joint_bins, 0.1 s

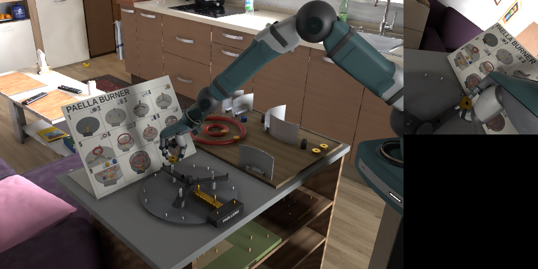R joints 33 45 93 5 0, 609 -338 101, 0 0 -100, 84 -54 0, 14, tips 15 26 124, 15 65 125, 7 45 63. Torso joints 653. Base. Camera 778 742 751, -21 -86 -46, -97 23 1

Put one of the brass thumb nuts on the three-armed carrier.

128 129 127 128 128 0 128 128 128 128 128 128 128 128 128 128 128 128 128
